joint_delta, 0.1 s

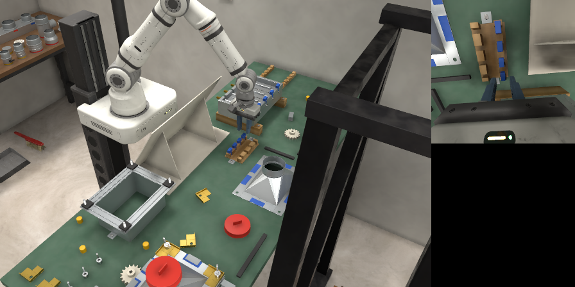R joints -21 33 112 0 35 109, 520 175 64, 0 0 -100, -100 -4 0, 29. Torso joints 532. Base. Camera 1162 -929 1051, -44 63 -64, 82 57 -1

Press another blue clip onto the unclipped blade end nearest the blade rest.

R500503499499497501500 B500500500
